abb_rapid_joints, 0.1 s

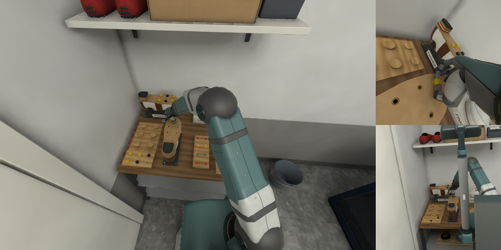R joints -30 44 93 6 0, 611 337 128, 0 0 -100, 86 50 0, 4, tips 10 33 108, 26 59 109, 6 45 69. Torso joints 652. Base. Head 5 50. Camera 17 179 813, 64 6 -77, 9 -100 0
MoveAbsJ [-30.2,43.7,93.1,6.0,-0.1], vmax, fine, tool0;
g_MoveTo 3.8;
Set_thumb [10.5,33.1,107.6];
Set_index [26.1,58.8,109.0];
Set_middle [6.2,45.0,69.0];
Set_torso [651.8];
Set_base [0.0,0.0,0.0];
Set_head [5.0,50.1];

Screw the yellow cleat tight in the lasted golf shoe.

MoveAbsJ [-30.3,43.9,93.0,6.0,-0.1], vmax, fine, tool0;
g_MoveTo 0.5;
Set_thumb [18.5,42.2,102.1];
Set_index [21.3,50.6,102.9];
Set_middle [6.2,45.0,68.8];
Set_head [5.1,50.1];
